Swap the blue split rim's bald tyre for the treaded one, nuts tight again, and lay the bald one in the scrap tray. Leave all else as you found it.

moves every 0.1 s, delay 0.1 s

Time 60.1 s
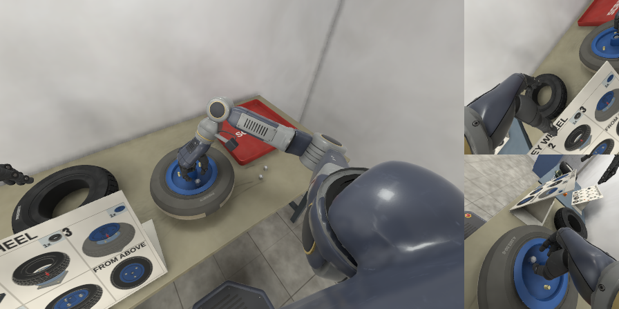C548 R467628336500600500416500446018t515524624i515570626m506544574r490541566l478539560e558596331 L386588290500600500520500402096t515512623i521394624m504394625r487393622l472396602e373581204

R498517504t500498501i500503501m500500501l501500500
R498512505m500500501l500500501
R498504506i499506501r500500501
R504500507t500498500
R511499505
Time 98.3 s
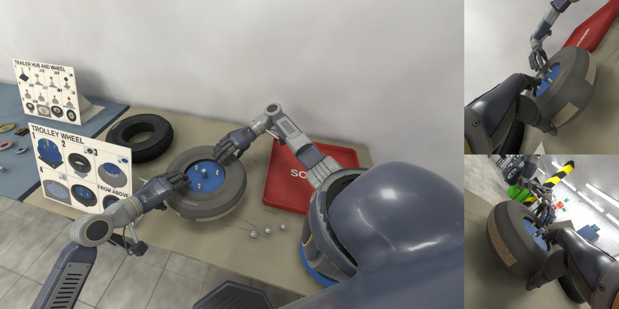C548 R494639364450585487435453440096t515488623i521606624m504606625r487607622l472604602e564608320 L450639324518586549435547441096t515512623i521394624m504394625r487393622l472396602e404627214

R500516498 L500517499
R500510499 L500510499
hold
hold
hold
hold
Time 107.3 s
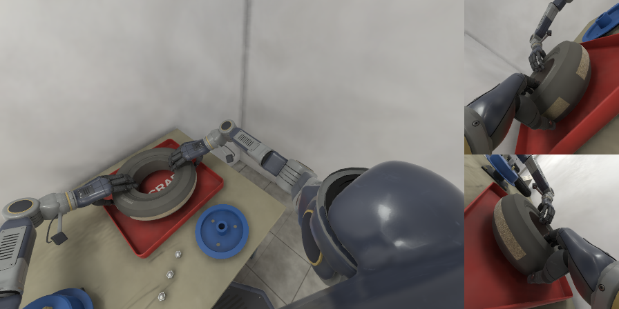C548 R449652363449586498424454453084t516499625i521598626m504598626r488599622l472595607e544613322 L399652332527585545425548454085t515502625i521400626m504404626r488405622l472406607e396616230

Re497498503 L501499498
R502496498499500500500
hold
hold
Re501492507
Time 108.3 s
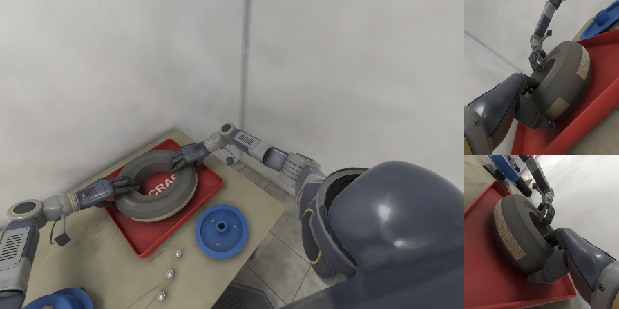C548 R449654363449586497425454453084t516499625i521598626m504597626r488600621l472595607e546608326 L398654332527585545425548454085t515502625i521400626m505404626r488405622l472406607e396616231

Re501481513 Lt504432482i500532502r501507501
Re500482511
hold
hold
Rt502564485i500469501m499481499r501491501e497497503 Lt504433483i500529503m499517498r501506501
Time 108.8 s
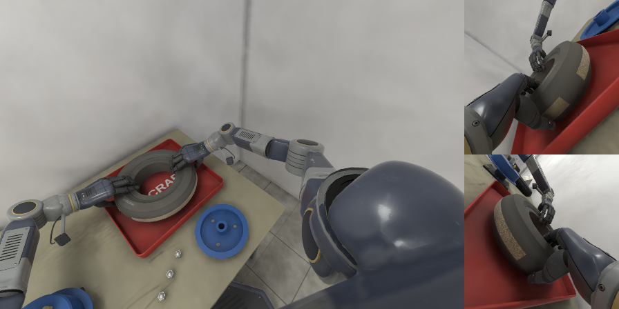C548 R449654363449586497425454453084t516499625i521598626m504598626r488600621l472595607e548600331 L398654332527585545425547454085t515502625i521399626m505404626r488404622l472406607e396617231

R500499498t500532499i500485502m499491500r500496501 L501501499500500500500t501467499i500514503m499508500r500503500l500499500
Rt500499500i500500501m500501500r500501500 Lt500501500i500499500m500499500r500499500
Rt500499500i500502500m500502500r500502500l500501499 Lt500502500i500498499m500498500r500498500l500499499
Rt500498500i500502500m500503500r500503500l500503499 Lt500502500m500497500r500497500l500498499
Rt500499500i500503499m500504500r500504500l500504498 Lt500502500m500496500r500496500l500496498
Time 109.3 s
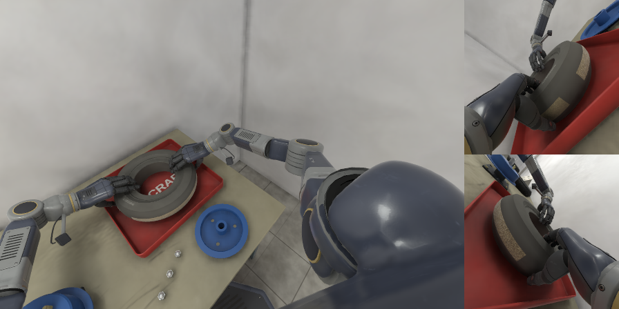C548 R448654363448586497425453454089t516495624i521600626m504599626r488600621l472595607e547600331 L398654332527585545425548454089t515505624i521398626m505402626r488403622l472405607e396616232

Rt500496500i500505499m500506500r500506500l499510495 Lt500505499i500498500m500493500r500493500l500494497
Rt500494499l500508496 Lt500506499i500497499r500493500l500492496
R501500499m500504500l500507496 Li500496498m499496499r500493500l500494497
Li500497499r500497500
hold
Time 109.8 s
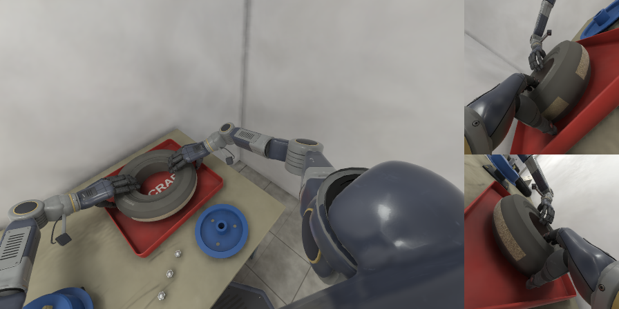C548 R448654363449586497425453454096t515489623i521606624m504605626r488607621l472603603e547600332 L398654332527585544425548454096t515512623i521396625m505395626r487394622l472396603e396616232

R501490499m500500499 L501489499m500499500
R501476499e506495501 L501475499
R500462499e509488504 L500461498
R500452498e510481507 L500452498
R501446498e511475508 L500446498
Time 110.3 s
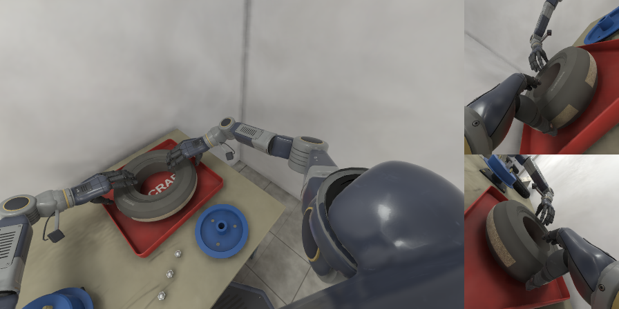C548 R448645363449586497424454454096t515488623i521606624m504606625r488607621l473603603e550597332 L398645332527586544425547454096t515512623i521394624m504393625r487393622l472396602e394615230

R501445499e509473508 L501445499
R500446499e505473508 L501445499
R500446499e505473506 L500446498
R500445499e502473506 L499446499
R499445500e498478505 L499446501
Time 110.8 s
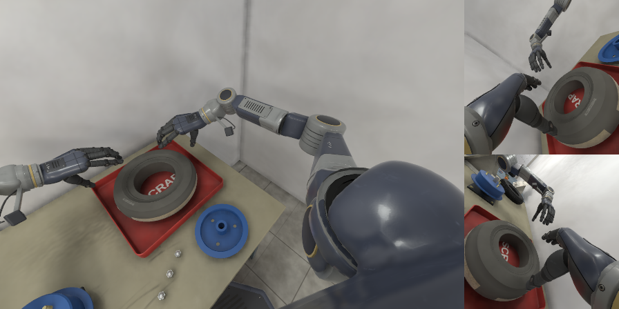C548 R448616363449586497424454454096t515488623i521606624m504606625r488607621l473603603e556582336 L398615332526586544425547453096t515512623i521394624m504393625r487393622l472396602e387606231

R493453510e484484507 L494454511
R484466525e466483510 L484466525
R478480534 L478480534
R477492535 L476493535
R479498532 L479499531
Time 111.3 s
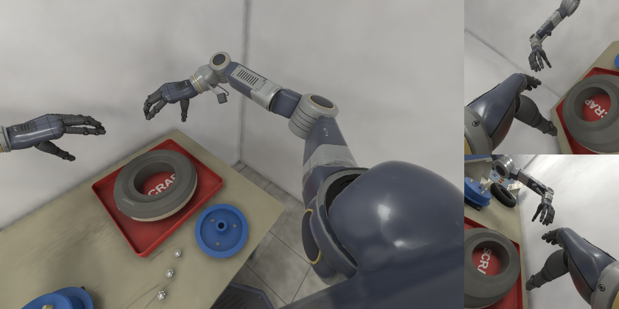C548 R442594373449586497425454454096t515488623i521606624m504606625r488607621l473603603e544572341 L392594342527586544425548454096t515512623i521394624m504393625r487393622l472396602e383589244

R488499518 L488499518501499501500
R497499504 L497499505
hold
hold
hold
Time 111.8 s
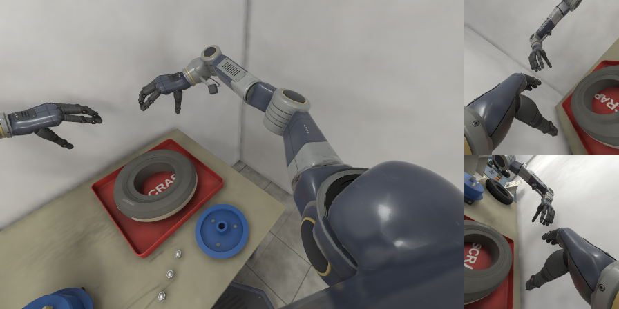C548 R437594382449586497425453453096t515488623i521606624m504606625r488607621l473603603e530569341 L386594351526585545425548454096t515512623i521394624m504393625r487393622l472396602e386580253

hold
R501501500
L502500499
hold
hold
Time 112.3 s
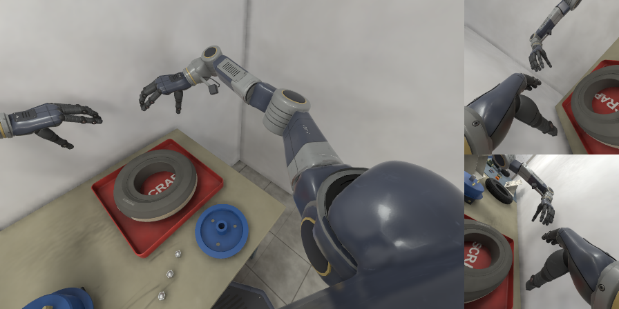C548 R437594382449586497425454454096t515488623i521606624m504606625r488607621l473603603e530569341 L386594351526585545425547453096t515512623i521394624m504393625r487393622l472396602e386581253

hold
hold
B500503501
B499509504
B498517507
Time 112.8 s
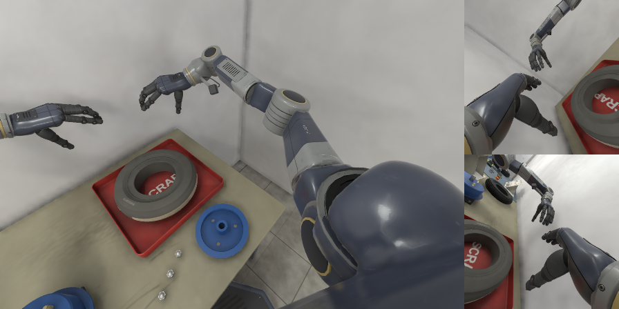C548 R437594382449586497425453454096t515488623i521606624m504606625r488607621l473603603e530569341 L386594351526586545425547453096t515512623i521394624m504393625r487393622l472396602e386581253

B497525510
R497499495 B496532513
B495538516
B494543518
B494549520
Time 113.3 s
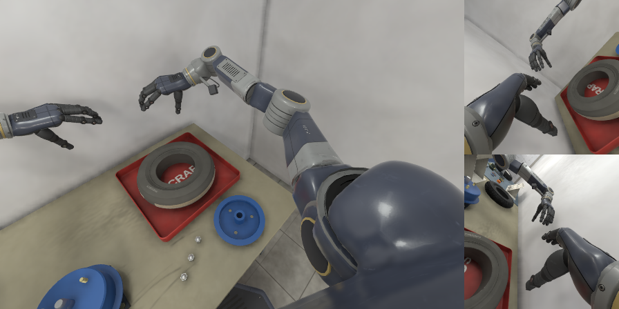C548 R436594382449586497425453454096t515488623i521606624m504606625r488607621l473603603e530570340 L386594350526585545425547453096t515512623i521394624m504393625r487393622l472396602e386581252

B493554522
B492558524
B492562526
B491565528
B491567529
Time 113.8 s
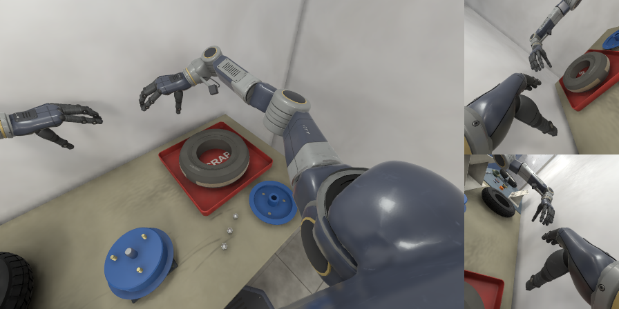C548 R437594382449586497425453454096t515488623i521606624m504606625r488607621l473603603e534570342 L386594351526585545425547453096t515512623i521394624m504393625r487393622l472396602e389581256

B491568529
B491569529
B490569529
B490568528
B491567528
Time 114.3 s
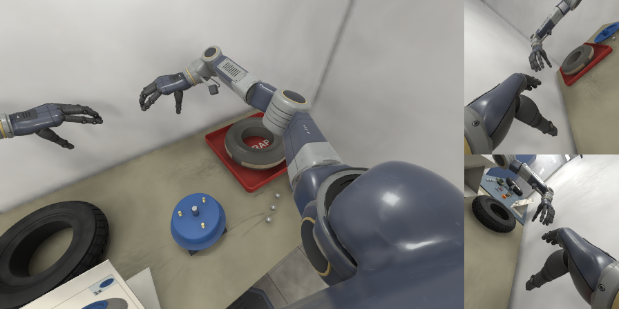C548 R437594382449586497425454454096t515488623i521606624m504606625r488607621l473603603e535570343 L386594351526585545425547453096t515512623i521394624m504393625r487393622l472396602e390581256

B491564527
B492561525
B493557524
B493552522
B493547520
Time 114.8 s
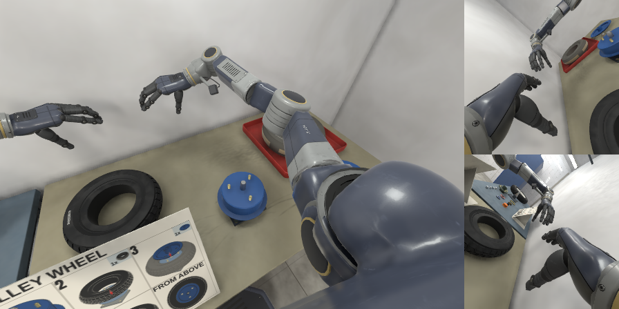C548 R437594382449586497424454454096t515488623i521606624m504606625r488607621l473603603e534570343 L386594351526585545425548453096t515512623i521394624m504393625r487393622l472396602e389581256

B495542517
B496536515
B496529512
B497521509
B499514506
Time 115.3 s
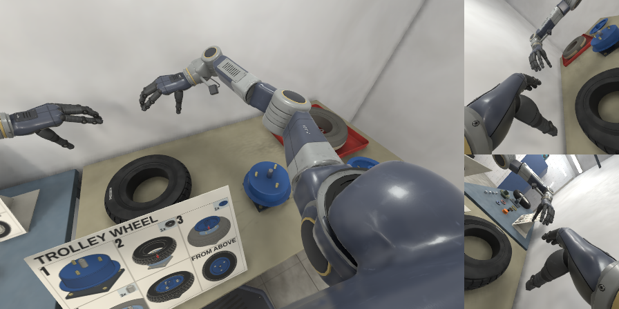C548 R437594382449586497424454454096t515488623i521606624m504606625r488607621l473603603e532570342 L386595351526585545425548453096t515512623i521394624m504393625r487393622l472396602e388581255

B499507503
hold
hold
hold
hold
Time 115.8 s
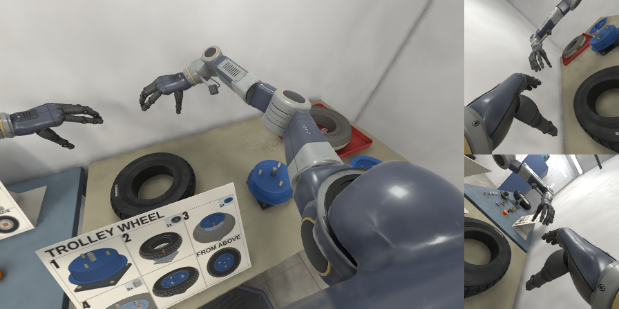C548 R437594382449586497425453454096t515488623i521606624m504606625r488607621l473603603e530570341 L386594351526585545425547453096t515512623i521394624m504393625r487393622l472396602e386581253

hold
R507499483 L508499483
R516499468 L516499467
R522501460e546512497 L520502459
R522507456e544511493 L522507456
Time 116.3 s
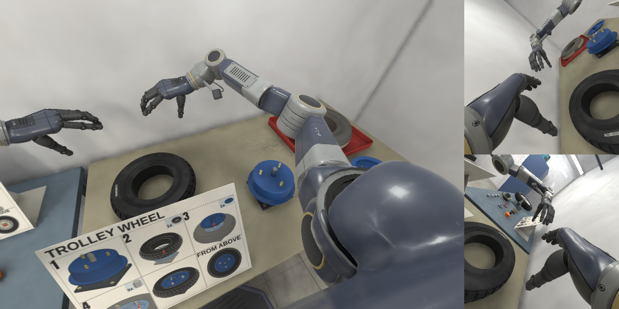C548 R441594374449586497424454454096t515488623i521606624m504606625r488607621l473603603e540572340 L390594342526585545425547453096t515512623i521394624m504393625r487393622l472396602e384588245

R519519460 L520519460
R511535474 L512536475e507530474
R505549489 L505549489
R502554497e497530493 L501554497
R501554499500499500500e494527493 L501555499
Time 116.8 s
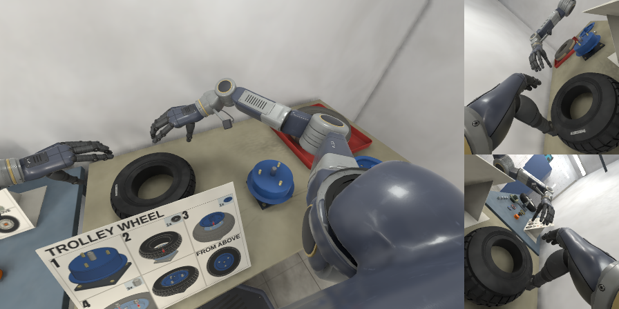C548 R447609360449586497424454454096t515488623i521606624m504606625r488607621l473603603e556584336 L397609329526585545425547453096t515512623i521394624m504393625r487393622l472396602e385605230

R501553499e491527492 L501554499
R501550498e490525492 L501550498
R501542498e490520494 L501542498
R500530499500500500500e491514496 L501530499
R500515499e495507498 L500514499
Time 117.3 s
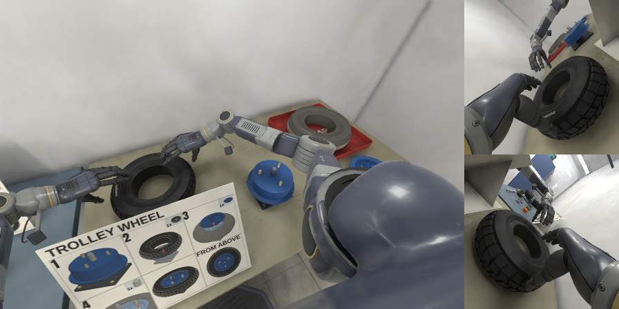C548 R448638360449586496425453453096t515488623i521606624m504606625r488607621l473603603e553597331 L397639328526585545425548453096t515512623i521394624m504393625r487393622l472396602e393615227

R501503499 L500503499
hold
hold
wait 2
R500498499 L501498499
L501497499
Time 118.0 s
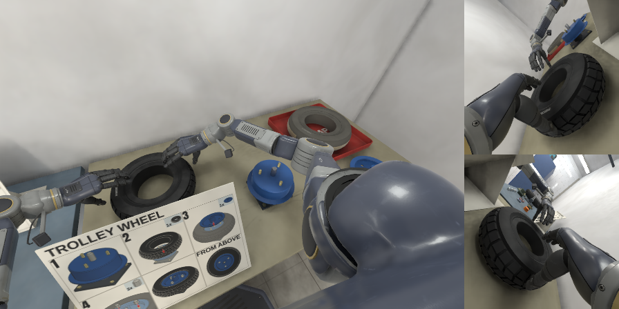C548 R448640360449586496425453453096t515488623i521606624m504606625r488607621l473603603e552599331 L397640328526585545425547453096t515512623i521394624m504393625r487393622l472396602e394616227

hold
L500499499
hold
L500500499
R500507499 L501507499
R500516499 L501516499
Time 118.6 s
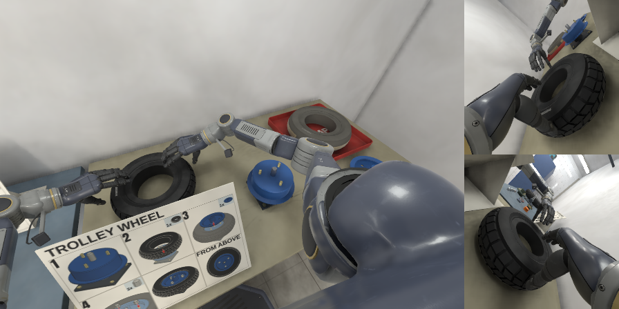C548 R448640360449586496425453453096t515488623i521606624m504606625r488607621l473603603e552599331 L397640328526585545425547453096t515512623i521394624m504393625r487393622l472396602e394616227

R501522499 L501522499
R501522499 L500523499
R500522499e491507497 L500522499
R500521499e491505498 L501521499
R501515499 L501514499
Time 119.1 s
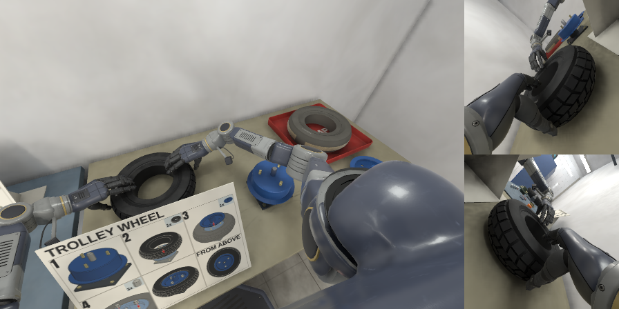C548 R447651360449586496425453453096t515488623i521606624m504606625r488607621l473603603e549604329 L397651328526585545425547453096t515512623i521394624m504393625r487393622l472396602e396618228

R501505499
hold
hold
Rt500502500i500495501m500497500r500497500l500497502 Lt500494501i500503501m500503500r500503500l500502501
Rt500504501i500491501m500494500r500494500l500495503 Lt500491502i500505502m500505500r500505500l500503502
Rt500506501 Lt500492501
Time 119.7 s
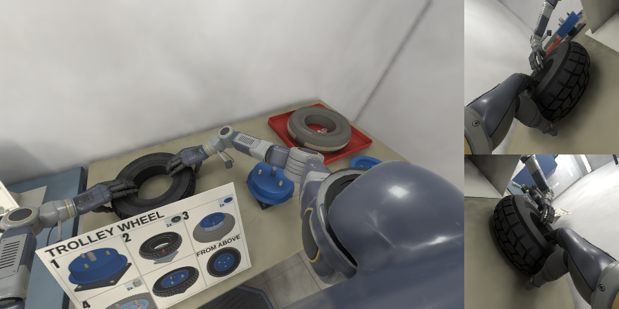C548 R447655360449586496425453453096t515489623i521605624m504605625r488607621l473602603e548605328 L397655328526585545425547453096t515511623i521394624m504394625r487394622l472396603e397619229

Rt499508501i500499501m500494501r500495500l500496502 Lt500494501i500506501m500505500r500504500
Rm500494501r500494500l500496502 Lt500496500i500499500m500505500r500504500l500503502
Rt500505500m500495500r500499500l500496502 Lt500501500m500505500r500505500l500503502
Rt500505501i500495501m500499500r500498501l500499500 Lm500505500r500505500l500503502
Rt501531500i499481503m500492500r500495501 Lt500481501i500509502r500502500l500502501
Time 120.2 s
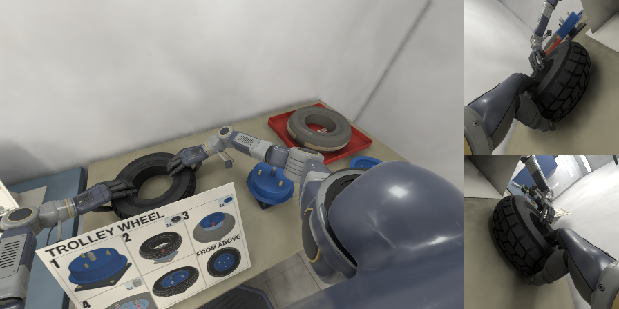C548 R447655360449586496425453453089t515497624i521603625m504598626r488600621l472595607e548605328 L397655328526585545425547453090t515504624i521397625m504401625r487400622l472401605e397619229

Rt503555492i499468502m500485499r500491501 Lt502455497i499522504m500512500r500506501
Rt505565484i499463501m500480499r500490501 Lt504434485i499534503m500519499r500510501
Rr501489501l500501500 Lt505434484i499535502m500520499
R501491499t505564483i499463500m500479499l500500501 L501491499i500536503r501510501l500501500
R501479499 L501480500i500536502
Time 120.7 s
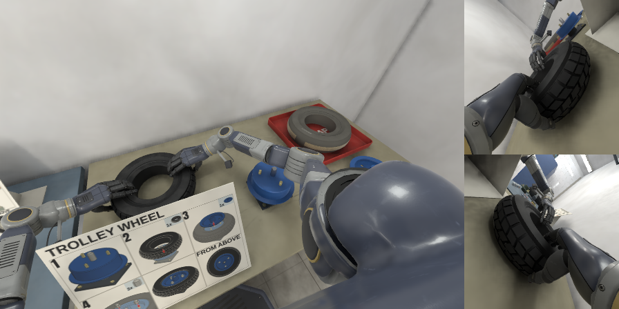C548 R447655360449586497425454453083t515500625i521599626m504598625r487600621l472595607e548605329 L397655328526585545425548454085t515501625i520399626m504402625r487403622l472403606e397619229

R500462500r500489501 L500462500e490492496
R502444499e511478510 L500445497e487488496
R503439496e510475510 L501441495t502433483i500534502r500501500e487486499
R503441497t502566482i499466500m500482498e508475510 L501443496e487484502
R502444499e505476509 L500446497e486483504
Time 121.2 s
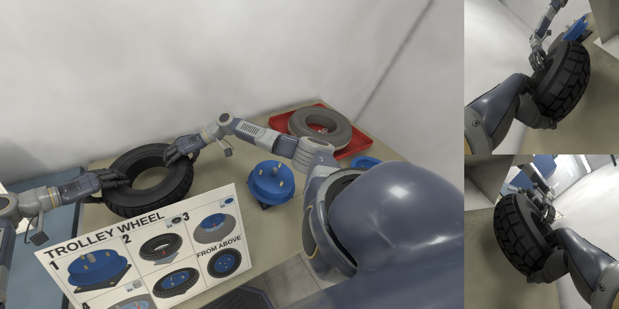C548 R448637359450586497424455453083t518499625i521598626m505596626r487596622l473593608e554597331 L398636328526586545425547453085t518502625i521400626m505403626r488407622l472404606e393615226

R501444500e503475509 L499446499t501433483r500503500e486481506
R502444500e502474509 L499445498e486479507
R502443499t501566482r501492501e501473508 L500445498e486477508
R502443499e499473507 L501445497t501433483r500501500e487475509
R503443499e498473506 L501444497e487473510
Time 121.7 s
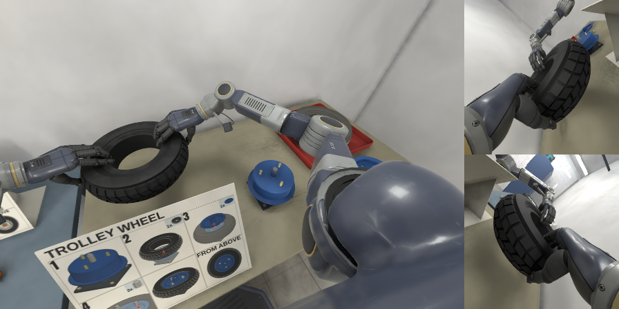C548 R448612359450587497424455453083t517499625i521598626m505596626r487596622l473593608e557583335 L397612328526586544425547453085t517502625i521400626m505403626r487407622l472404606e386605228

R506444499e498473505 L504445497e488473510
R510446500500499502500e500475504 L509448497500499501500e491476509
R523457501499498502500t500566482i500466500e507482500 L524459495501497501500e495487504
R538472502499496501500e515491496 L541474493501496500500e499499498
R548485503500495501500e519499493 L552487492500495500500e502507497
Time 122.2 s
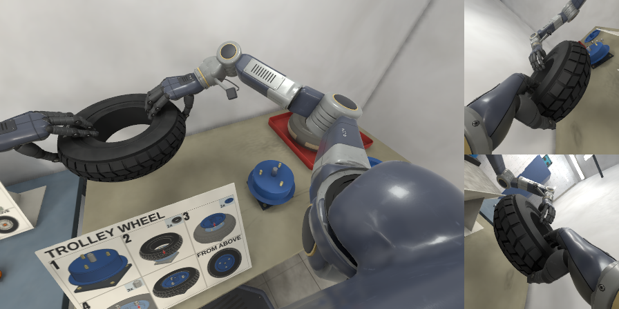C548 R452584359449586496426454452083t516499625i521598626m505596626r487596622l473593608e560570337 L402583327525586545426547451085t516502625i521400626m505403626r487406622l472404606e381594231

R549491503500495501500e519503492 L554493492500495501500e504509499
R534495501499496501500e511502495 L537497494t501434483i500534502r501504500e503505500
R514496500e502500499 L513497496501499500500e501501500
Re496500502 L498498497i500534502r501501500
Lr501499500
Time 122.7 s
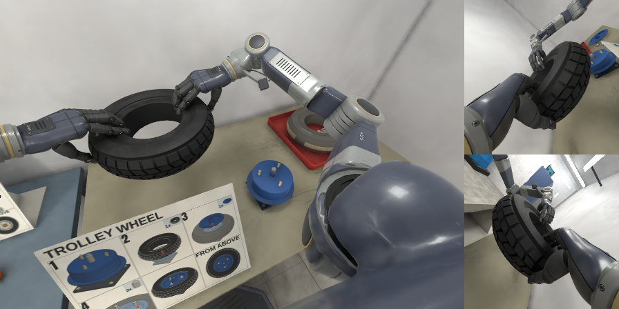C548 R469581361449586492429453447083t515499625i522597626m505596626r488596622l473593608e567570333 L422581325522586547430547447085t516502625i521400626m505403626r488406622l472404606e381598230

hold
Lr500501500 B499498502
Lr500504501 B495492506
B491485511
Li500533502r501501500 B488479516
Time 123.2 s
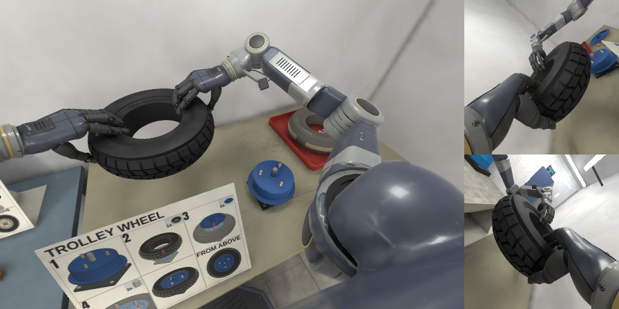C548 R470581361450586492429454447083t515499625i522597626m505596626r488597622l473593608e569570333 L423581325523585547430548447085t515502625i521400626m505403626r488405621l472404606e383598230

Li500533502r501504500 B484474521
R504495499 B481468526
Li500533502r500501500 B478462531
Li500533502r500499500 B475457535
Rt503566483m499481498r501492501 B473452538
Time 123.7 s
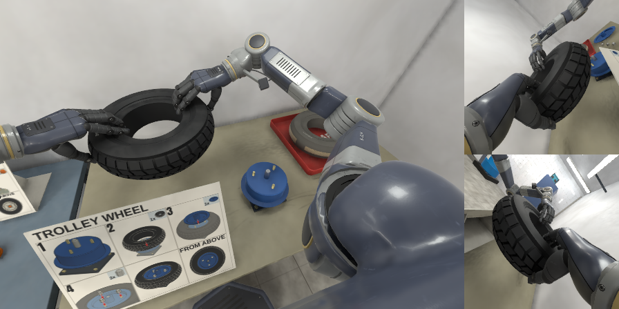C548 R470581361450586492429454447083t515499625i522597626m505596626r488597622l473594608e569570333 L423581325523585547430548447085t516502625i521400626m505403626r488406621l472404606e383598230

B471448541
Lr501503501 B469445544
B468443546
B467440548
Lr500506500 B466438549
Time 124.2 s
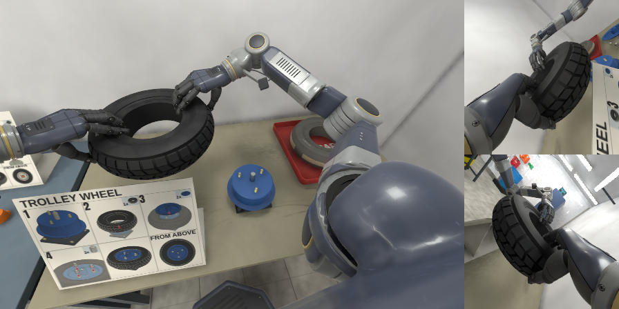C548 R470581361449586492429453447083t515499625i522597626m505596626r488597622l473594608e570570334 L423581325523585547430548447085t515502625i521400626m505403626r488405622l472404606e386598228

B465438549
Lr500504500 B465438549
Lt501433483r500499500 B466439549
B467440548
B467442547
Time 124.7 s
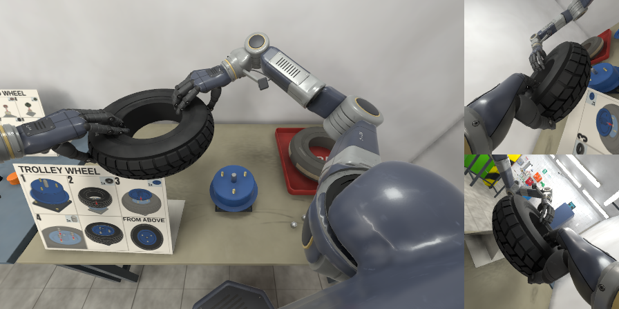C548 R470581361449586492429453447083t515499625i522597626m505596626r488597622l473594608e569570335 L422581325522585547430548447085t516502625i521400626m505403626r488406621l472404606e385598228

Lr501504501 B469445544
B471448541
Rt504566483i498467500m498481498 B473452538
Lr500506500 B475457535
B478462531
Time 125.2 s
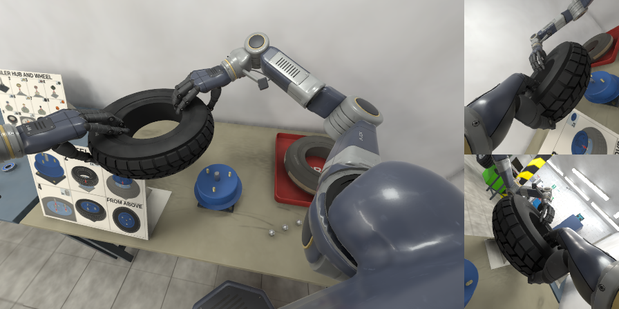C548 R469581361449586492429453447083t515499625i522597626m505596626r488597622l473594608e567570333 L422581325522585547430548447085t515502625i521400626m505403626r488406622l472404606e381598230

B481467527
Li500533502r500499500 B484473522
B487479517
B491485512
Li500533502r501505501 B495492507
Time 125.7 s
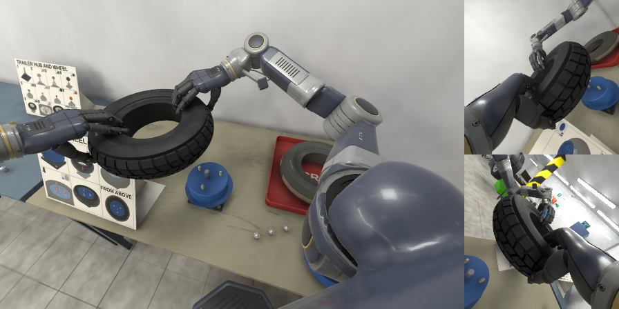C548 R469581361449586492429453447083t515499625i521597626m504596626r488596622l473594608e567570334 L422581325522585547430548447085t515502625i521400626m505403626r488405622l472404606e382598229

hold
hold
hold
Lr500506500
hold
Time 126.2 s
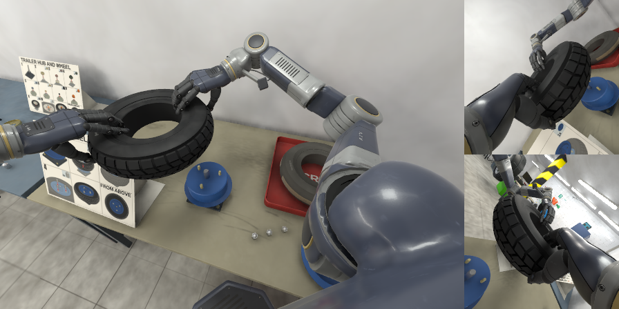C548 R469581361450586492429454447083t516499625i521597626m504596626r488596622l473594608e568570333 L422581325523585547430548447085t515502625i521400626m505403626r488406622l472404606e382598230

hold
Lr500501500
hold
hold
R521495499500499500500 L521496496500499500500
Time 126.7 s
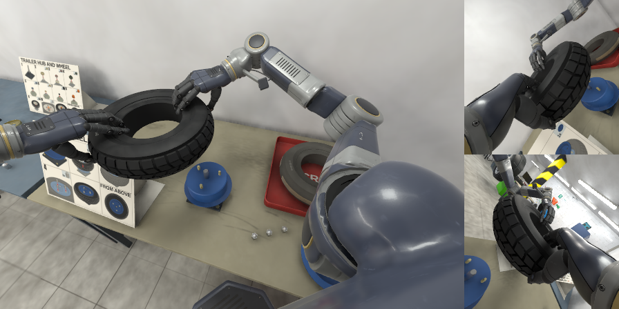C548 R470581361449586492429454447083t516499625i521597626m504596626r488596622l473594608e568570333 L422581325522585547430548447085t515502625i521400626m505403626r488406622l472404606e382598230

R541495501500497500500 L544496495500497500500
R551495502500497501500e518502490 L555496495501497501500i500532502r500503501
R549498502500497501500e516502490 L553498495501497501500
R541510502499497500500e512507491 L544510496501498501500r501504501
R530523502499497500500e508511493 L533524496500498501500t503434483r501508500
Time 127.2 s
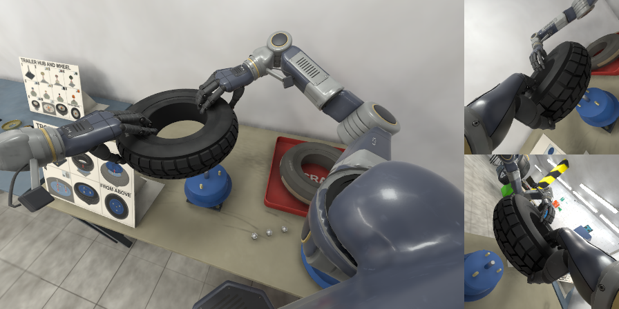C548 R488582362450586491432454443083t516499625i521597626m504596626r488596622l473594608e575572328 L442581324520585548433548443085t514502625i521400626m505403626r487405622l472404606e383598234

R516535500e504516495 L517536497
R506541499t502566482m500481498r501492501e501520495 L505542497
R502543498e497523496 L500545497t502433483i500532502r500500501
R501543497e495523497 L500545497i500532502r500498500
R501542497e495520497 L500544497i500532502r500500501
